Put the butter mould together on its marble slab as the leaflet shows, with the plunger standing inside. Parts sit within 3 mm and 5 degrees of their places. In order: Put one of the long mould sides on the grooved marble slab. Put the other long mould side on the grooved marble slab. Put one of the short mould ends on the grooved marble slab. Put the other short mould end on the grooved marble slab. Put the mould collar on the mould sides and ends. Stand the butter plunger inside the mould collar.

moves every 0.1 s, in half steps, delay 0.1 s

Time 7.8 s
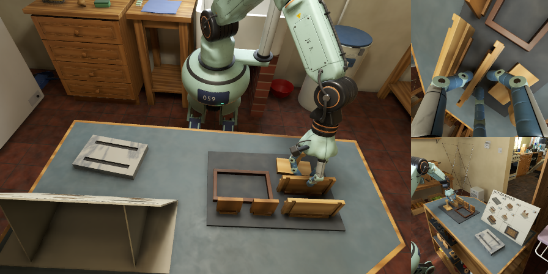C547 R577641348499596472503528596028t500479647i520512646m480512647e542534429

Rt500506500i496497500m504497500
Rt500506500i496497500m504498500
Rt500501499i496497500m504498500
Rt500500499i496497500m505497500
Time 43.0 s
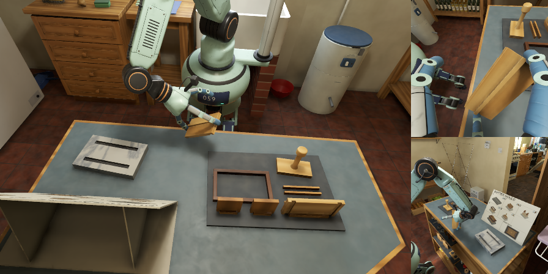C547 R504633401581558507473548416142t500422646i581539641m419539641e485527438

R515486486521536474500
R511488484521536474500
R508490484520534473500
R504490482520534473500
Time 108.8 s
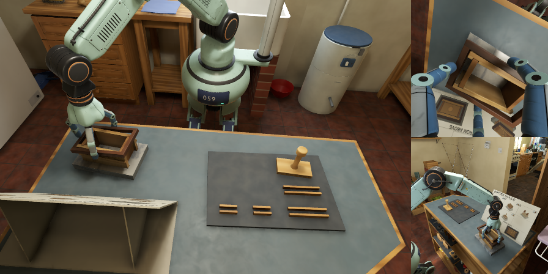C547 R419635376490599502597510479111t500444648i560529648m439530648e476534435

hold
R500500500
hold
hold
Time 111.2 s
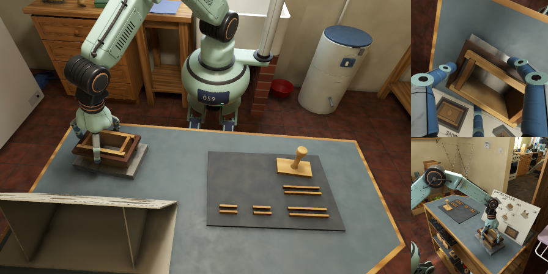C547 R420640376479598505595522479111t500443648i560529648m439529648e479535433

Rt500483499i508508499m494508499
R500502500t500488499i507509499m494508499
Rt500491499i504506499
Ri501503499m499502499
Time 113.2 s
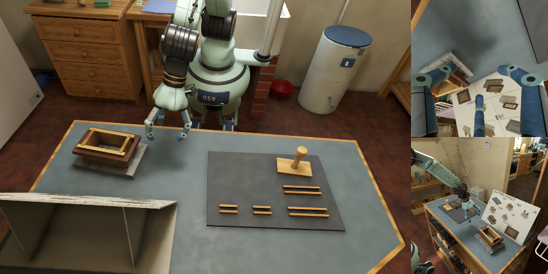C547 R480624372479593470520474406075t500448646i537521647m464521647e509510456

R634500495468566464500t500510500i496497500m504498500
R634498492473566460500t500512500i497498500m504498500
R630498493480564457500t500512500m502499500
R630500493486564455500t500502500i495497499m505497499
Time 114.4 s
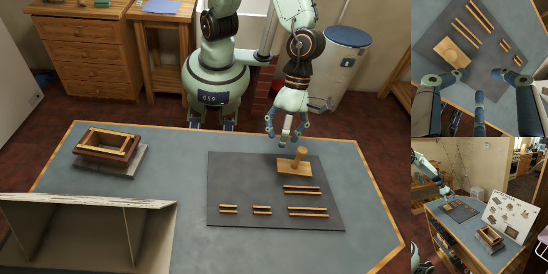C547 R565623367495594465400493496053t500465647i529517646m470517647e531514450

R572500496499538486500
R539500498498522491500
R517498500
R503500500
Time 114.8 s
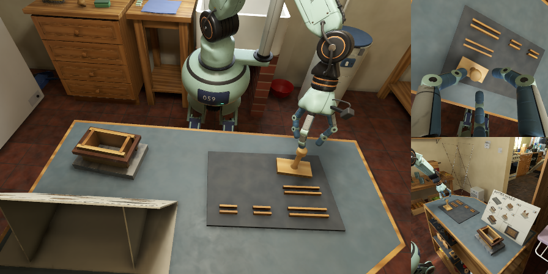C547 R576623367495594465401500515053t500465647i530518647m470518647e536517448

hold
hold
hold
R500514500
R500530500
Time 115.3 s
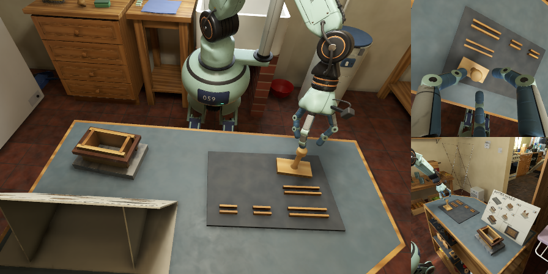C547 R576623367495594465401500515053t500465647i530518647m470518647e536517447

R500540500
R500540500
R500534500
R501526502t500505500i496497500m504497500
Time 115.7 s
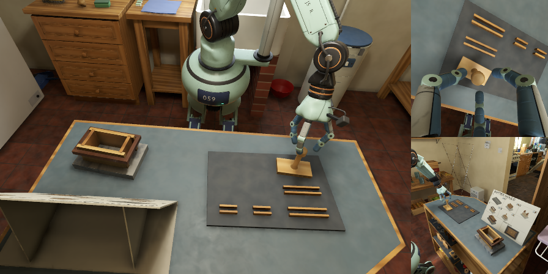C547 R576631367495594465401500515053t500465647i530518647m470518647e538520444

R501516502
Rt500505500i496497500m505497500
Rt500505500i496498500m505498500
Rt500505500i496498500m505498500
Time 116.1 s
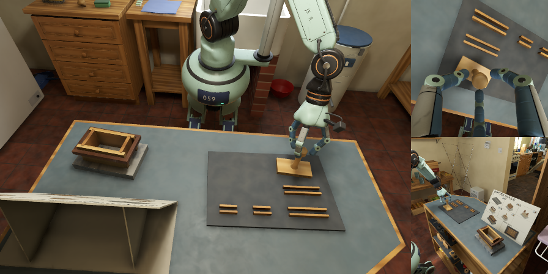C547 R576634367495594465401500515043t500471647i526515647m474515647e538520443

Rt500505500i496498500m505498500
Rt500505500i496498500m504497500
Rt500505500i496498500m504497500
Rt500505500i496498500m504497500
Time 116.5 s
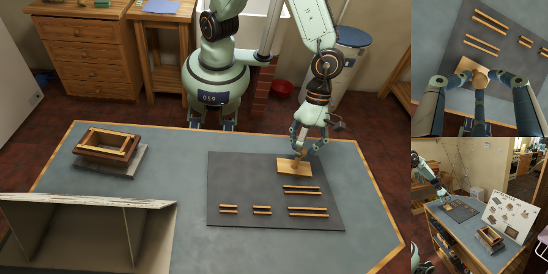C547 R576634367495594465401500515033t500477647i522513647m479512647e538520443

Rt500505500i496497500m505497500
Rt500500499i500499500m505497500
Rt500504498i495497498m505497498
Rt500510496i488493494m512493494
Rt500512495i485492492m513493492
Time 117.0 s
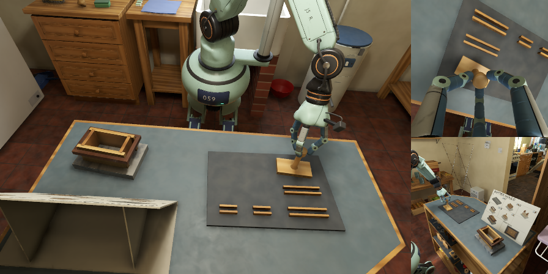C547 R576634367495594465401500515027t500479647i520511647m482510647e538520443

R500496500m512493493
R500476500
R494454499m513493493
R473434500t500511495i487491493
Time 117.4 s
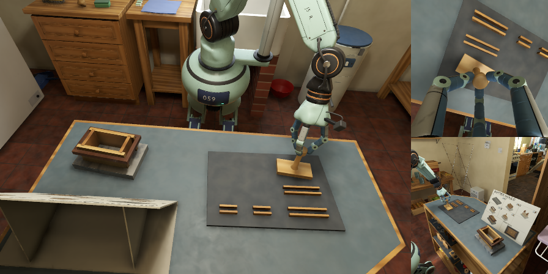C547 R575629367495594465401500515024t500480646i518511646m483509646e537519445

R447424502t500512495i486490493m514493493
R426422505t500514494i484489492m516492492
R412432506t500515493i483488491m517491491
R398454504
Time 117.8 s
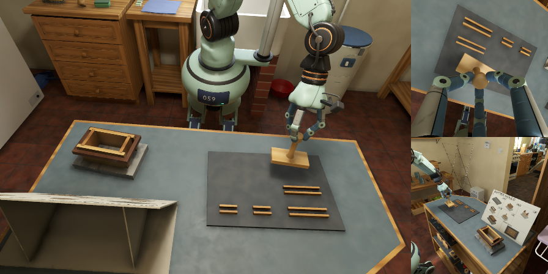C547 R561613368496594465401501514024t500481646i518511646m483509646e526511455

R381472504503502500500
R372488506
R369496506
R369500506501502502500
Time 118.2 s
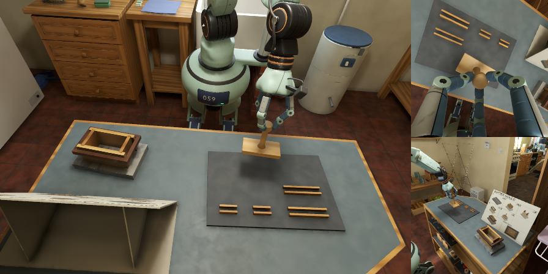C547 R537610369496594466401501515024t500481646i518511646m483509646e518507463

R368500507
R370500507501502502500
R372502506503504500500
R369502506
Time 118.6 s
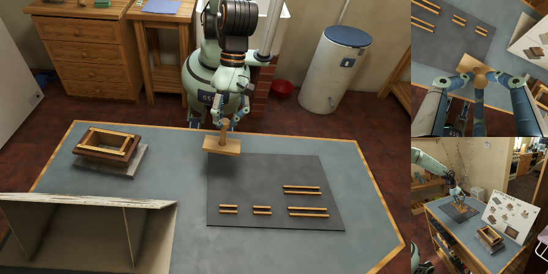C547 R509610370496594467401501516024t500481646i518511646m483509646e513506466

R369502506
R368500507501502502500
R369500506
R365500506501502502500
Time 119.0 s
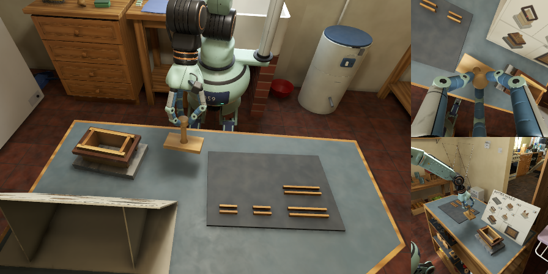C547 R480610372496595468402502518024t500481646i518511646m483509646e508508463

R368500507
R368500507501502502500
R368500507
R372498506501502502500
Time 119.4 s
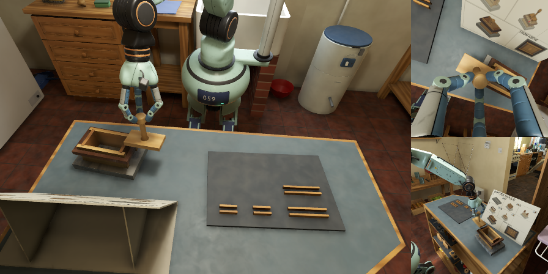C547 R451610373496595468402502519024t500481646i518511646m483509646e497512456

R386500505
R414500505501502502500
R442500503
R474500502
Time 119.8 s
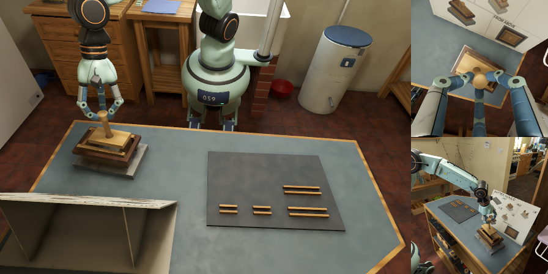C547 R429610375495595469402502520024t500481646i518511646m483509646e488517452

Ri483487491
hold
hold
R501506502506498501500
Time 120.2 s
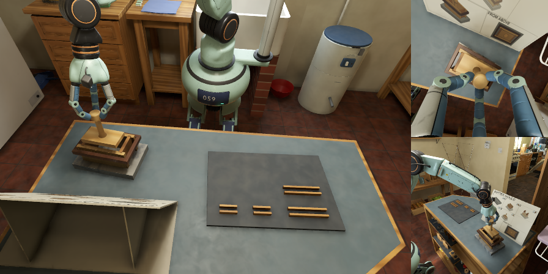C547 R427610375495595469402501520024t500481646i519511646m484509646e487517451

R501512502511498502500
R501516502508498501500
R500516500
R500518500
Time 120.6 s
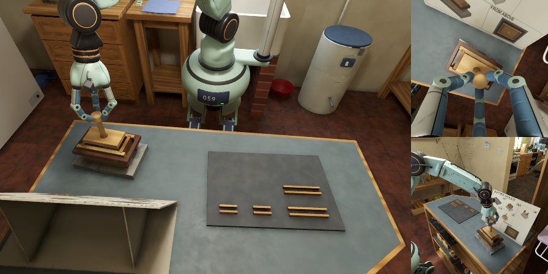C547 R427612375494597474402499518024t500481646i519510646m484509646e486518450

R502524499
R502534499
R500542500
R501548502
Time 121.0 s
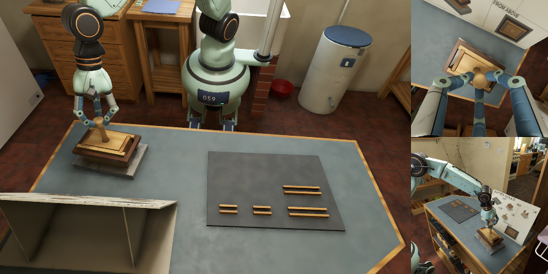C547 R427619375495597475402499518024t500481646i519510646m484509646e485520448

R501550502
R500542500
R500532500
R500518500
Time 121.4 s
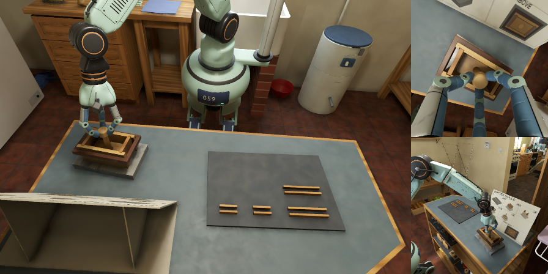C547 R427629375495597474402499518024t500481646i519510646m484509646e482523445

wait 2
Rt500508497i491493496m508495496
Rt500499500i499500500m501500500
Rt500498500i502501500m498501500
Rt500496500i503502500m496502500
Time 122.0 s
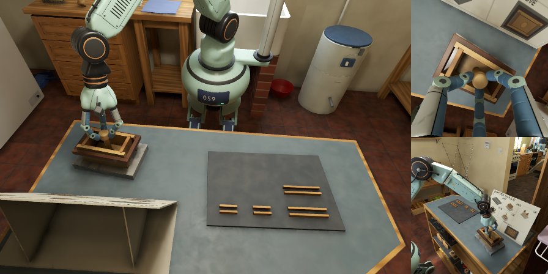C547 R427630375494596474402499518028t500478647i521512647m482510646e482523445

R500502500t500489500i509505500m490506500
Rt500488500i510506500m489506500
Rt500492500i506503500m492505500
Ri502501500m497502500
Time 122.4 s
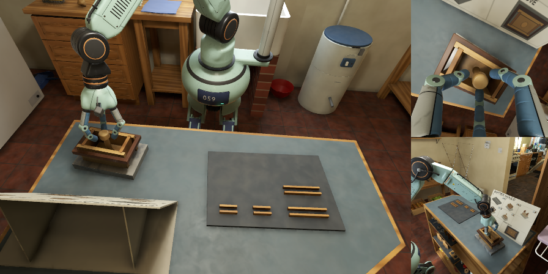C547 R427630375494596474402499518048t500467647i529516647m473515646e482523445

Ri499500500
Rt500501500
R500488500t500499500i501501500m499501500
R500470500
R502446503t500495500i504503500m495503500
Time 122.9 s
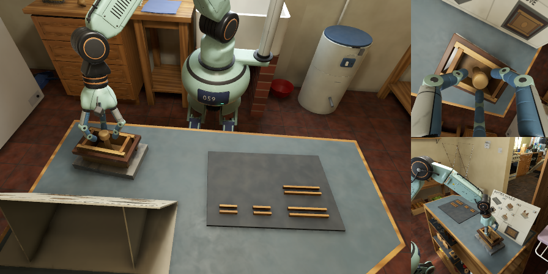C547 R427627375494596474402499518050t500467647i529517647m472516646e483522446

R507426510497500502500i504502500
R518422527492500509500t500492500i507504500m493504500
R536432551486502518500
R549450568481502524500t500492500i507504500m493504500
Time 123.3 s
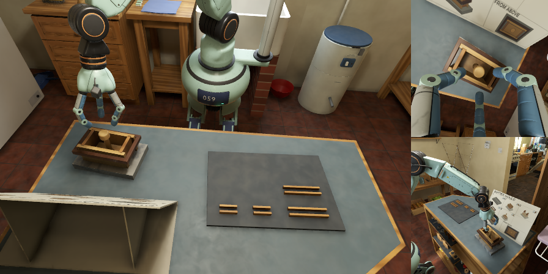C547 R430613379490595470402495519062t500461647i534519647m467519646e493513456

R555464576479502528500
R548478567481504524500t500495500i505503500m495503500
R534486549486502518500
R519492528493502510500i502501500
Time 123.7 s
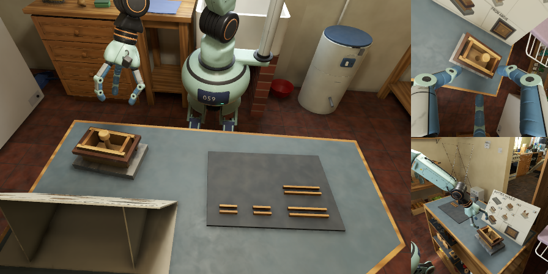C547 R441605395470585456405479523076t500454647i540523647m460523646e510504474

R507496510
R501500502
hold
hold
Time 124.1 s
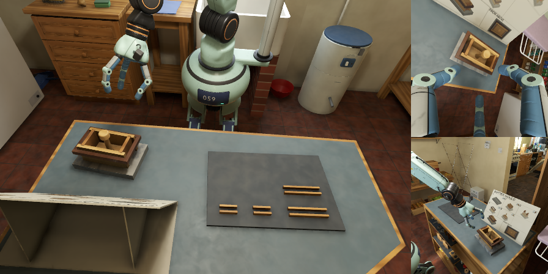C547 R442605396469584455406478524077t500453647i541523647m460523646e511504476

hold
hold
hold
hold
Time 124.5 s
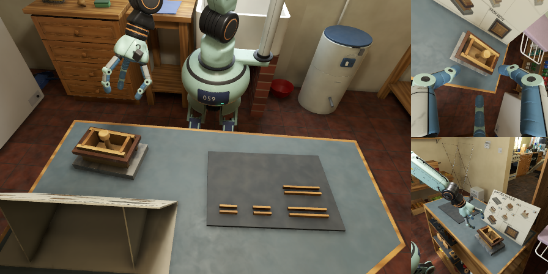C547 R442605396469584455405478524077t500453647i541523647m460523646e511504476

hold
hold
hold
hold
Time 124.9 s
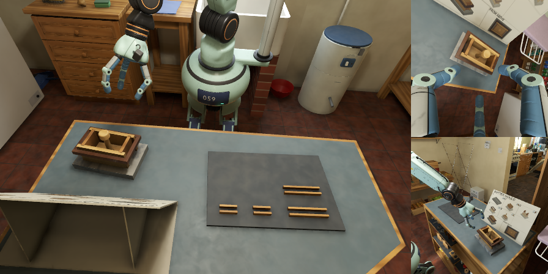C547 R442605396469584455405478524077t500453647i541523647m460523646e511504476

done
